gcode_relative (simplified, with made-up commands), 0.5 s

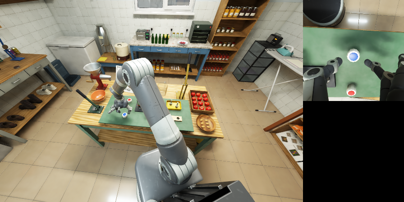R 607 197 122, 1 2 -100, 42 91 3, 65, tips 0 -45 175, 30 124 157, 0 43 178, -30 123 159. Base. Head -19 49. Camera 14 132 896, 62 -22 -75, -33 -94 0

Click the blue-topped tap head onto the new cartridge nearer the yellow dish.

G91 G1 X-0.5 Y1.8 Z-7.7 A0.2 B0.0 C-0.1 S66.1
